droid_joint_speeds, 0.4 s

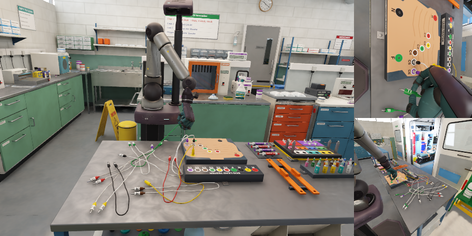R joints -7 10 39 130 -38 39 22, 312 158 115, -10 -56 -82, 66 58 -47, 1, tips 17 35 106, 19 55 108, 6 45 63, -11 43 56, -22 42 51. Torso joints 700. Base. Camera 1384 43 506, -95 9 -30, 7 100 5

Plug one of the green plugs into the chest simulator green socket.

[-0.56, 0.16, -0.07, -0.02, -0.71, 0.42, 1.26, 1.00, 0.000, 0.000, 0.000, 0.000, 0.000, 0.000, 0.000, 0.000, 0.000, 0.000, 0.000, 0.000, 0.000, 0.000, 0.000, 0.000, 0.000, 0.000, 0.000]
